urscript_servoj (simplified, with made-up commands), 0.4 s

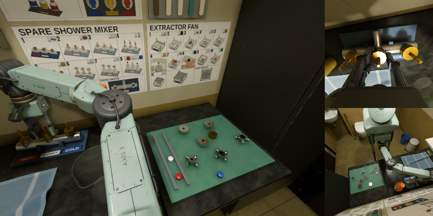R joints 1 107 -87 63 -76 100 -111, 751 337 93, -1 0 -100, -7 -100 0, 36. Torso joints 602. Base. Head -13 34. Camera 242 -21 489, 80 -19 -57, -23 -97 0
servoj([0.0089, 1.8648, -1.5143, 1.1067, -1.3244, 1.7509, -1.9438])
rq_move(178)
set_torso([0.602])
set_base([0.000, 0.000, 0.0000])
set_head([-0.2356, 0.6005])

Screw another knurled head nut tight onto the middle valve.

servoj([0.0112, 1.8623, -1.5209, 1.1129, -1.3227, 1.7426, -1.8679])
rq_move(201)
set_head([-0.2335, 0.5998])
